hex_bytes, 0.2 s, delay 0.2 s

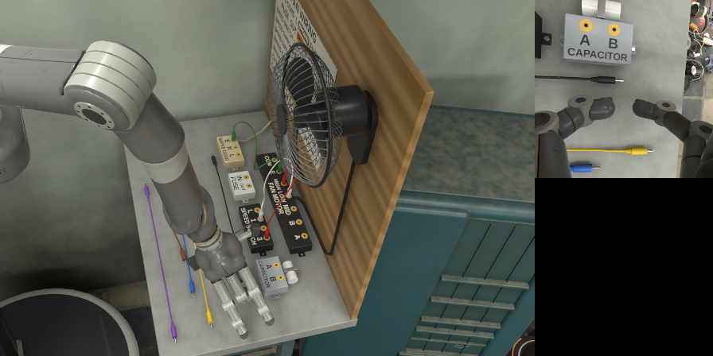R 25 1164 754, 42 91 -3, 28 -17 -95, 20, tips 0 -23 157, 30 125 157, 0 20 160, -30 125 157. Base. Camera 1211, 5 73 68, 100 -7 0

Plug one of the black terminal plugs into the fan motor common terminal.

8867E38CB800800800DEF800800800800800800800800800800800800800800800
